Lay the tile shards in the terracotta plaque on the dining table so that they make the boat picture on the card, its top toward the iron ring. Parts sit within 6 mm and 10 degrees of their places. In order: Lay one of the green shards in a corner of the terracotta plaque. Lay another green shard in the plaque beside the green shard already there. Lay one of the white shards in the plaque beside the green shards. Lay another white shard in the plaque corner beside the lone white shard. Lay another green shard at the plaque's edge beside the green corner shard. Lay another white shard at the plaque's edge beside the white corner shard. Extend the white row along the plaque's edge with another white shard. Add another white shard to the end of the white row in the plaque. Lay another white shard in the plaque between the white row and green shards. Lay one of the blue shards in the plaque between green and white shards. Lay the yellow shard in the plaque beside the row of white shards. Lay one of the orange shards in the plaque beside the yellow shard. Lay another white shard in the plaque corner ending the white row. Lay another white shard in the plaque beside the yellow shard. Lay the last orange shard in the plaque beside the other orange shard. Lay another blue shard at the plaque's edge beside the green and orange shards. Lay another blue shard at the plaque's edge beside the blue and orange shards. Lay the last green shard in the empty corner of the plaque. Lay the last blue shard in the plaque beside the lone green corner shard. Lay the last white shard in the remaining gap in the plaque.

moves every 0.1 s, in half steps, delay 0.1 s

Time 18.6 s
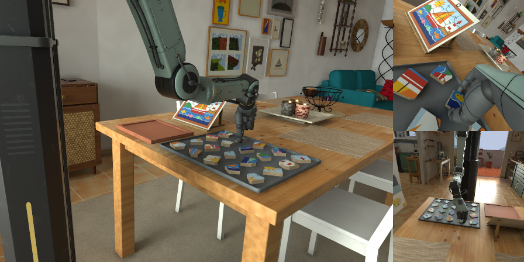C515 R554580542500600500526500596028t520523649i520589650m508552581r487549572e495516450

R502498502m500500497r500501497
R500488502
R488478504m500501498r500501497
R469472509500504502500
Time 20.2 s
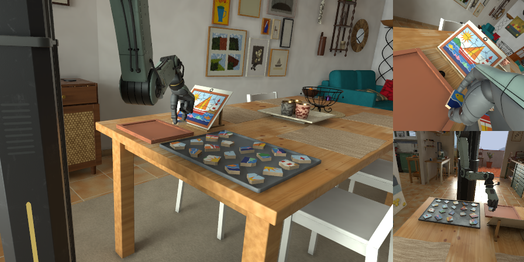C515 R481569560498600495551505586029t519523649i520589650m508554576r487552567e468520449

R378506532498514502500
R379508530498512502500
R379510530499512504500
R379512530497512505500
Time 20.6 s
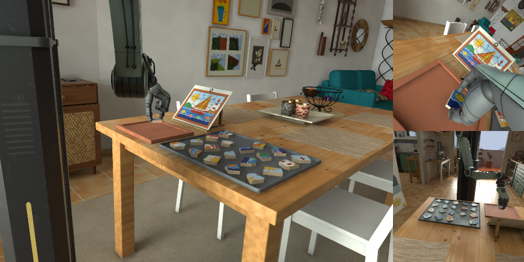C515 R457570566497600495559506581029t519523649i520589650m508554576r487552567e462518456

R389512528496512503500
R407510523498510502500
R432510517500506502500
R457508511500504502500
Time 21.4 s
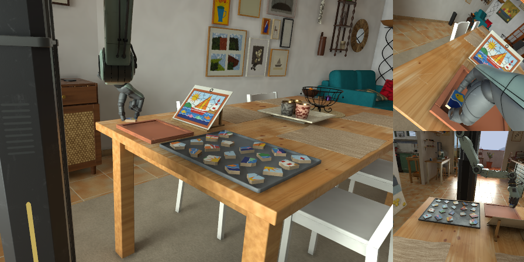C515 R429572572494600494566509574029t519523649i520589650m508554576r487552567e447509471

R502502500
R504506501
R507512505498502500500
R507516505
R505514503
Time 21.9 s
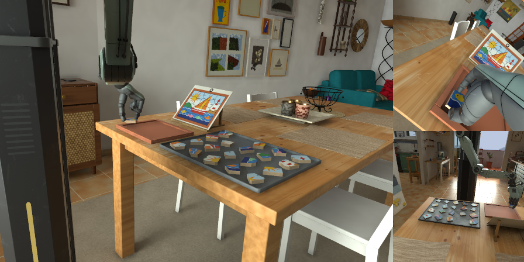C515 R430574573494600493567510574029t519523649i520589650m508554576r487552567e448508472

R502514502500500498500
R502514502
R502516502
R502516500
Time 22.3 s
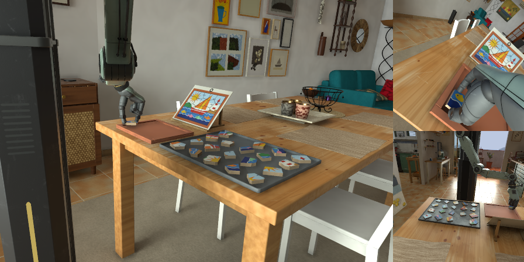C515 R430577573495600493567509574029t519523649i520589650m508554576r487552567e447508472

R500512500
R498508500
hold
hold
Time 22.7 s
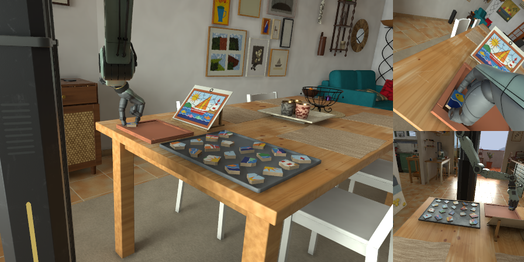C515 R430578573495600493567509574029t519523648i520589650m508554576r487552567e447508473

R500506500
Rt503511499
hold
R502502502
hold
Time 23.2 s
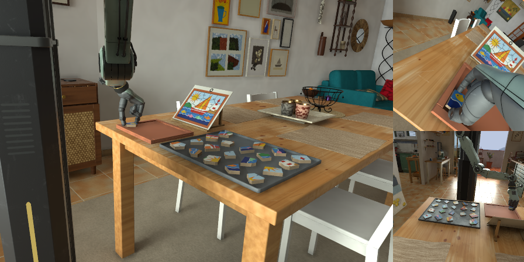C515 R430578573494600493567509574029t520523649i520589650m508554576r487552567e447508473

hold
hold
Rt500510498i501491499
Rt500505499i500496499
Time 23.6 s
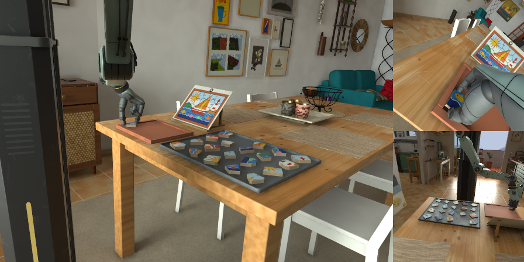C515 R430578573494600493567509574029t521523649i520589650m508554576r487552567e447508473

Rt500499500i500501500
hold
Rt500499500
Rt500499500i500501500
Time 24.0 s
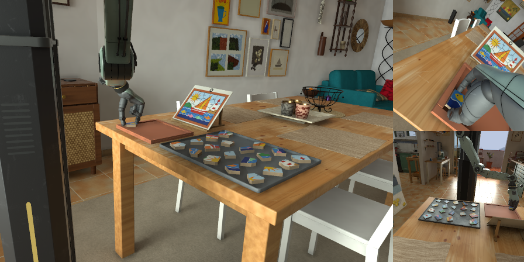C515 R430578573495600493567509574031t520521649i520590650m508554576r487552567e447508473

Rt500498500i500502500
Rt500497500i500503500
Ri500502500m500499505r500498504
Rm500499506r500498505
Rm500499505
R502500500
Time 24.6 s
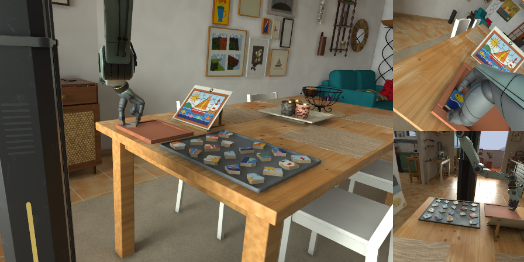C515 R430578573495600493567509574035t520519649i520593650m508553581r487550571e447508473

R502494498
R515484491500498500500t499500500m500500503r500499504
R534478482500494500500m500500505r500498505
R556478471500490500500m500500506r500499506
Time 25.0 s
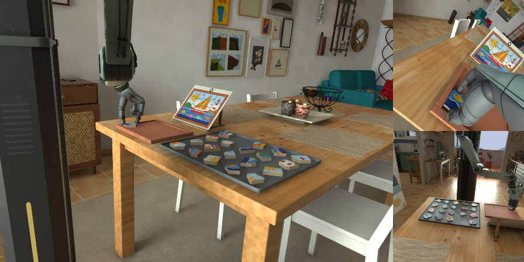C515 R431576572495600493567509574035t520519649i520593650m508553582r487550573e448509471

R575480461500488500500
R590486453500484500500i500501500m500500503r500500503
R600492445502482500500
R606496442502482500500
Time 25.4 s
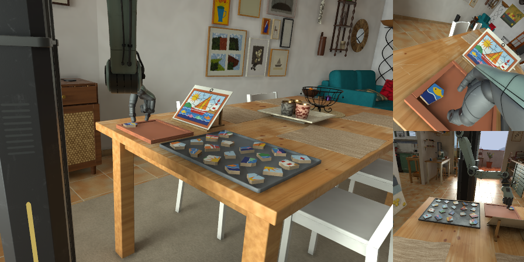C515 R449571562496600493558508581035t519518649i520593650m508553589r487549579e459519454

R606498442500480500500
R606498442500480498500
R606500442502482498500
R604500444502482500500
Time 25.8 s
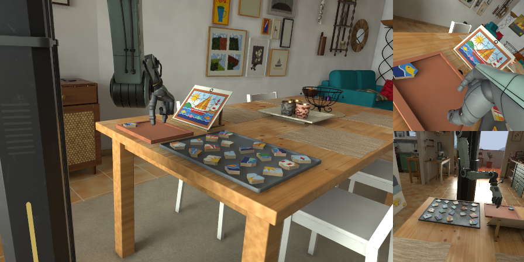C515 R469569550497600494547507588035t519518649i520593650m508553589r487548580e466523441

R606500442500482498500
R604500442500482498500
R602502445502482498500
R601504447502482498500
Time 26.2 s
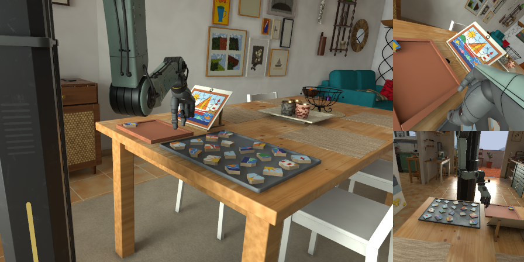C515 R495569536498600495532505595035t519518649i520594650m508553589r487548580e469525427

R598506445500482500500
R601504447500482500500
R601504447500482498500
R600506445500482498500
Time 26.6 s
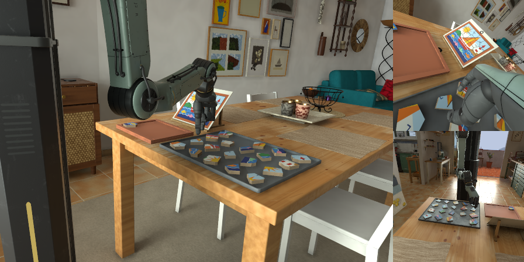C515 R517569523499600496518504598035t519518649i520594650m508553589r487548580e472525426

R604508444502482498500
R606508444502482498500
R606508442500480500500
R606512442500480500500
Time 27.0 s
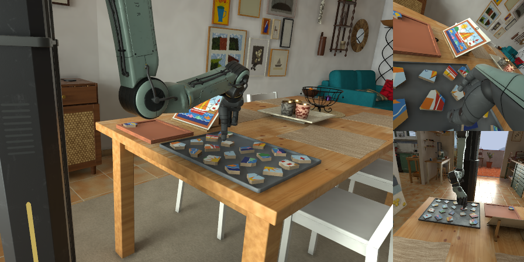C515 R537569512500600498506502600035t519518649i520594650m508553589r487548580e477524428

R606514444500482498500
R599516447500482498500
R584516454500484500500
R563514465498490500500
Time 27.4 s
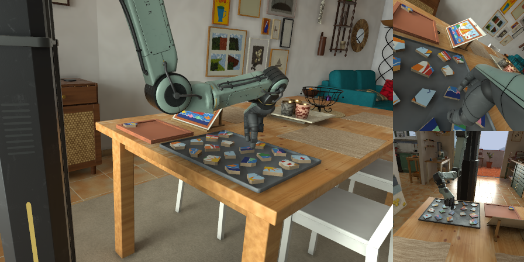C515 R561572498500600500490500599035t519518649i520594650m508553589r487548580e496520432

R543512479498494498500
R525510490
R512506496500498500500
hold
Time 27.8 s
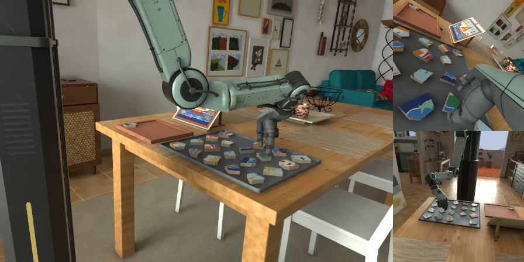C515 R569573493500600499485501599035t519518649i520594650m508553589r487548580e502518433

hold
R503516504
R505526503
R504528501
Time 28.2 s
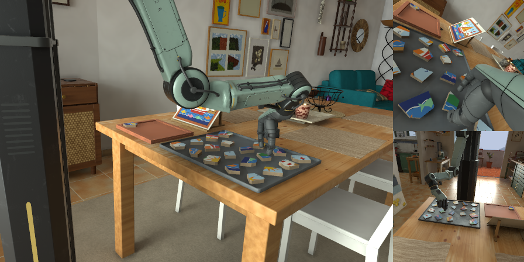C515 R569575493500600499485501599035t519518649i520594650m508553589r487548580e502518433

R504526501t500502500i500499500
R502522502t500504500i500497500
R502514502t500502500i500499500
R502508502t500503500i500497500
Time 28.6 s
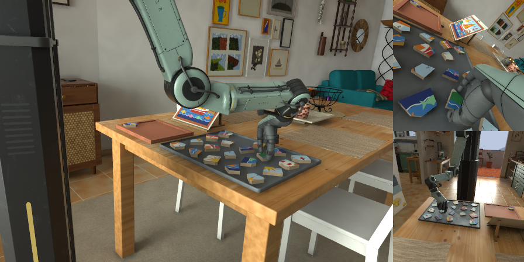C515 R570579493500600499485501599034t520520649i520593650m508553589r487548580e502518433

Rt500499500i500500501
Rt500501500i500499500
Rt500504500i500496500
Rt500508500i500494500
Rt500505500i500495500
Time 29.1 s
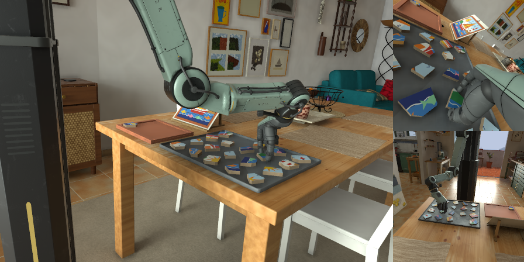C515 R570580493500600499485501599029t520523649i520589650m508553589r487548580e502518433

Rt500500499i500495500
Rt500503499i500495499
Rt501508498i501492498m500500497r500500497
Rt501513498i501490498m500500496r500500496
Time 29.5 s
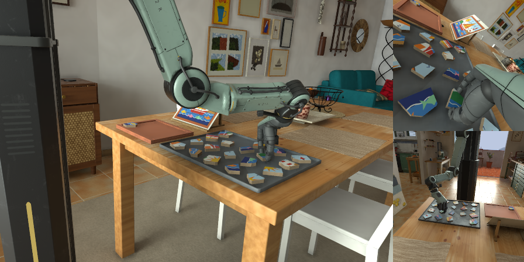C515 R569580493500600499485501599026t519524648i520586650m508553589r487548580e502518433

hold
R504504501m500500496r500500497
Rm500500496r500500497
Rt500510498m500500496r500500497
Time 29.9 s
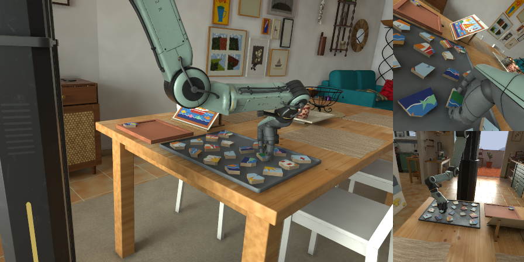C515 R570580493500600499485501599024t520526648i519586650m508553584r487549575e502518433

Rm500500496r500500497
R502502502m500500496r500501497
R500494502
R497484505m500500497r500501497
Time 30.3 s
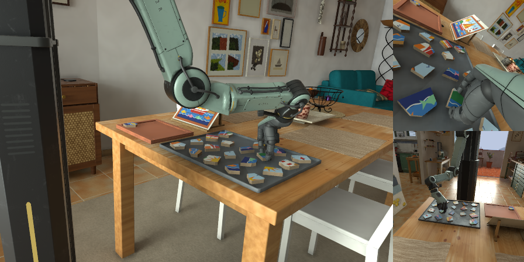C515 R569579493500600499485501599024t519526648i519586650m508553579r487549571e502518433

R484474515500504498500
R464470526498508498500m500501498r500501498
R442474540498514500500
R424480555498518500500r500502499
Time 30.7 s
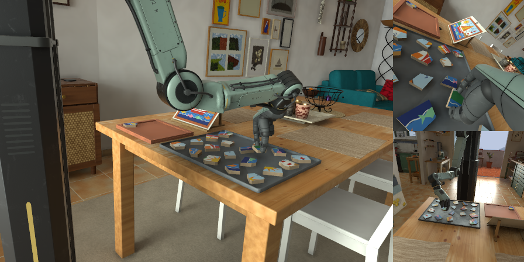C515 R562572499501600498491502600024t519526648i519586650m508554576r487550568e494520433

R409490564496520501500
R402494569496522501500
R400498571498524500500
R402498571498524502500
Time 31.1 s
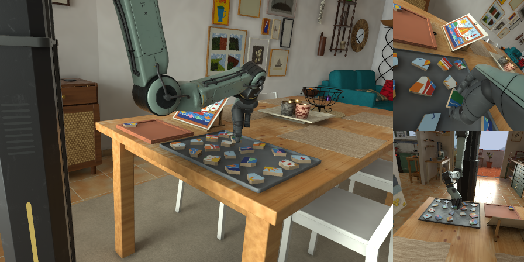C515 R543570512501600495506505600024t519526648i519586650m508554576r487552568e483523432

R404500567498522502500
R406500566498522500500
R406502566498522502500
R404502569498522502500
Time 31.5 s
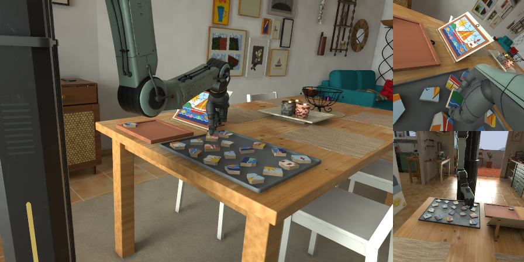C515 R518569529499600492525508596024t519526648i519586650m508554576r487552568e474524431

R404502569498522502500
R404504570498522502500
R402506571496522503500
R398504571498524502500
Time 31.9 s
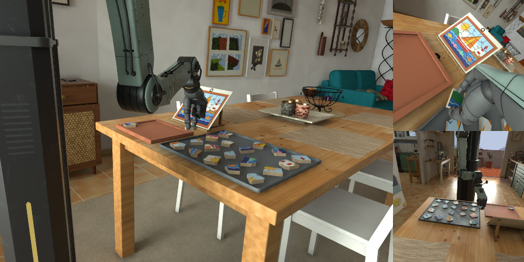C515 R496569544497599490542510590024t519526648i519586650m508554576r487552568e471523439

R396506572498524502500
R398506571497524505500
R398508571497524505500
R396508572499524504500
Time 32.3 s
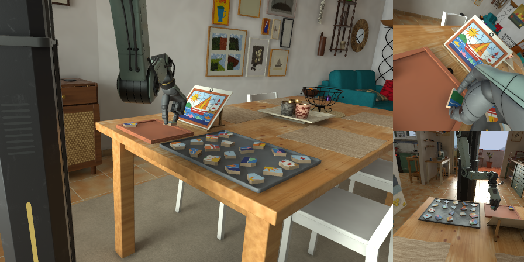C515 R475570558494599489556513582024t519526648i519586650m508554576r487552568e468520450

R400508569498522502500
R406508566498522502500
R413510561499520504500
R424510555499518504500
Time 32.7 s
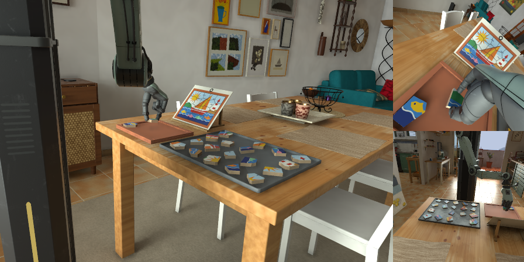C515 R451572575489599488570516569024t519526648i519586650m508554576r487552568e456509473

R438508545500514502500
R459506531500510502500
R477504518500506502500
R491502510
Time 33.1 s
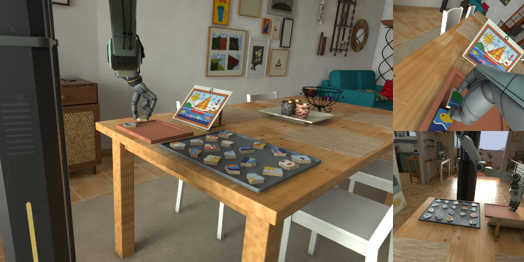C515 R440573582487599489576517563024t519526648i519586650m508554576r487552568e450500484

hold
hold
R502504500
hold
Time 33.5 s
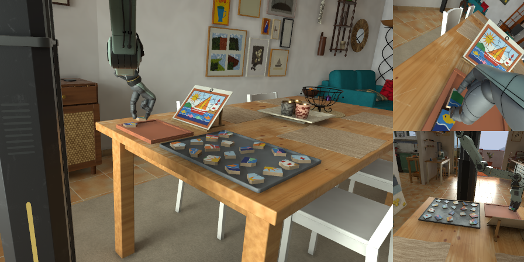C515 R440573582487599489576517563024t519526648i519586650m508554576r487552568e450500484

hold
hold
R500502500
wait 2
R502508502
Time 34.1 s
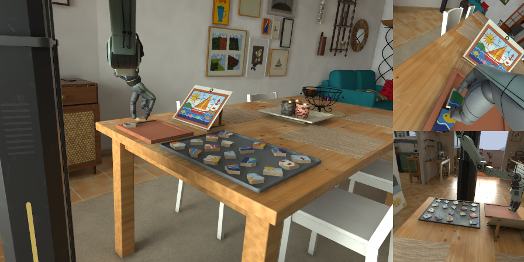C515 R440573582487599489576517563024t519526648i519586650m508554576r487552568e450500484

R504514501500502500500
R504518501
R502520502
R500516502
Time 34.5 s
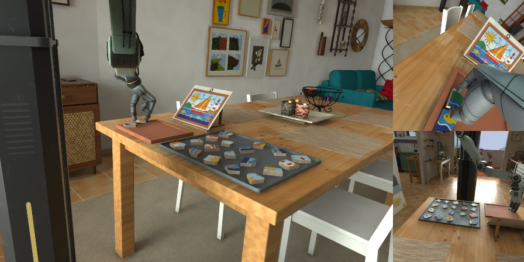C515 R440576582487599489576517563024t519526648i519586650m508554576r487552568e450499485

R500514500
R498510500
R496506501
hold
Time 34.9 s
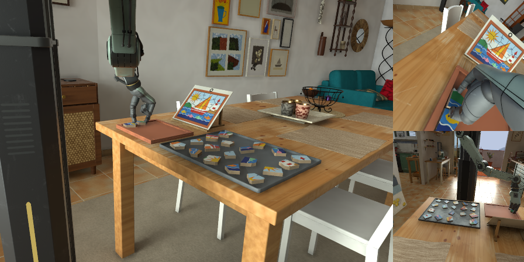C515 R439578582487599489576517563024t519527648i519586650m508554576r487552568e449499485

hold
R500504502
hold
Rt501507499i501492499
Rt500502500i500497500
Rt500499500i500501500
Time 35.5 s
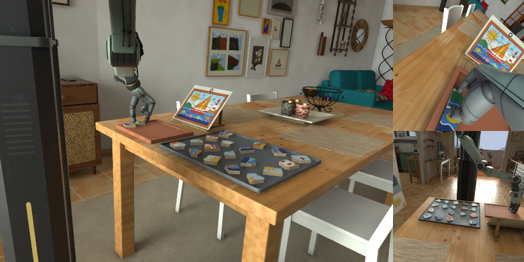C515 R439578582487599489576517563024t519526648i519586650m508554576r487552568e449499485

hold
Ri500501500
Rt500499500i500502500
Rt500498500i500503500
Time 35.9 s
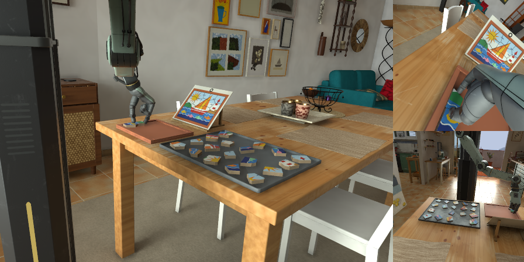C515 R439578582487599489576517563026t519525648i519587650m508554576r487552568e449499485

Ri500504500
hold
Ri500504500
R502502502t500499500i500504500
R502496502t501495500i500508500m500499504r500499503
R506488497i500507500m500498508r500499506
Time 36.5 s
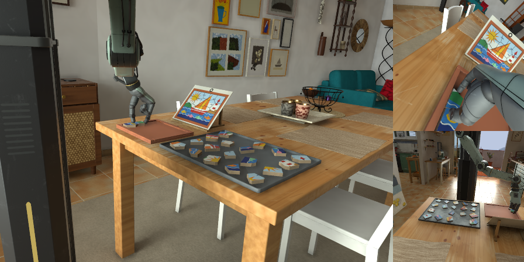C515 R439577582487599489576517563031t518523648i519591650m508554576r487552568e449499485

R515480483500506500500i500503500m500498509r500499506
R529476467500510498500t500498500m500500507r500499506
R543478450500514498500i500498500m500501505r500498505
R554482436502520498500m500501504r500498505
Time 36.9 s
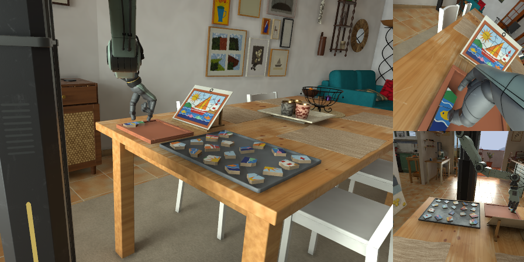C515 R442573578487599490579516560036t519518648i520596650m508552585r487550574e451503480

R566488422502524498500
R575494413501526496500
R578496408499528496500r500500501
R578498406499528496500
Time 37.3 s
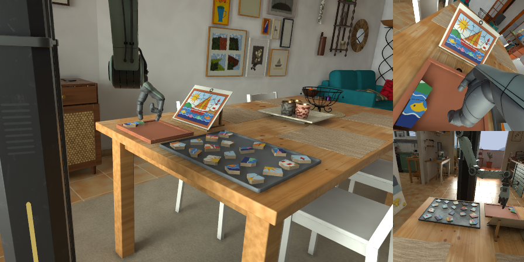C515 R455569562488599494588513546037t519518648i520595650m508553589r487548579e457514464

R578500406499528494500
R576500408499528494500
R578500408499530494500
R578502406499530494500
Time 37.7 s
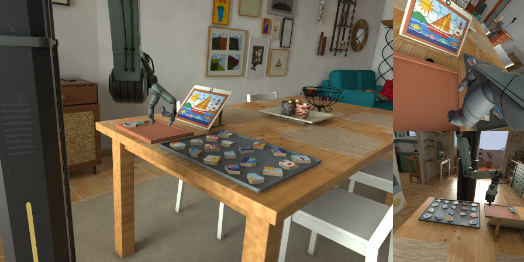C515 R472568541490599498596510526037t519518648i520595650m508553589r487548580e463521447

R578504408499528494500
R578504408497528494500
R578506408497528494500
R576508408499528494500
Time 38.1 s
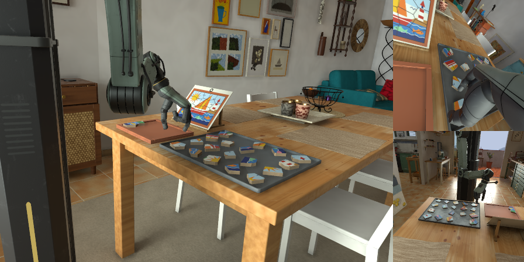C515 R488568521493600500600507505037t519518648i520595650m508553589r487548580e466524431

R576508408497528494500
R578510408497530494500
R578514408497530494500
R576516410497528494500
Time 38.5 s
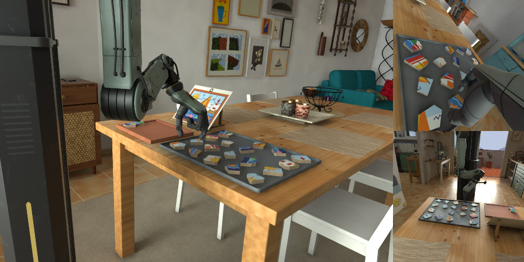C515 R505569500496600501598504483037t519518648i520595650m508553589r487548580e466525418

R566518422497524494500
R554520436497520494500
R539518455497514494500
R526514473499510496500
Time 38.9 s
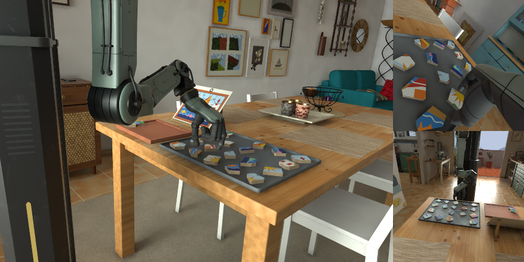C515 R519572483499600500594501466037t519518648i520595650m508553589r487548580e463525410

R514508488
hold
hold
hold
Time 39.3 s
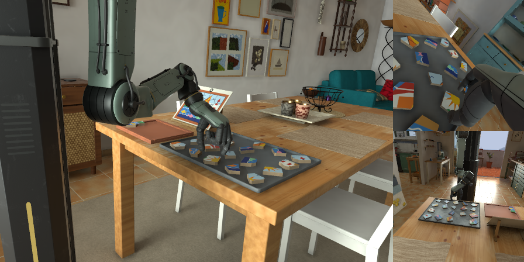C515 R522573479500600500592500461037t519518648i520595650m508553589r487548580e462525408

R504516501
R507530503
R505532503
R502526502t500501500i500499500
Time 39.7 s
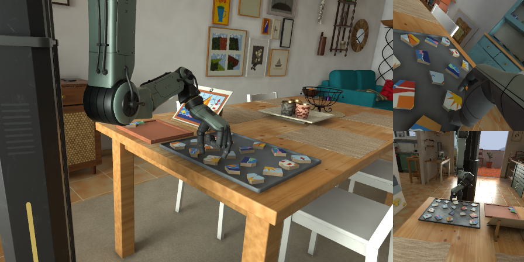C515 R523577479500600500592500461037t519518648i520595650m508553589r487548580e462525409

R502518500t500503500i500497500r500500499
R502514500t500501500i500499500r499500500
Rt500503500i500497500r500500499
Rt500499500i500501500r500500501
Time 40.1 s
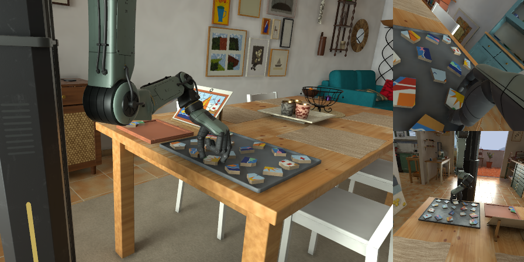C515 R523580479500600500592500461034t519520648i520593650m508553589r486548579e462525408

Rt500501500i500499500
Rt500504500i500496500
Rt500508500i500492500
Rt500501500i500498500
Rt500503500i500497500m500500499r500500499
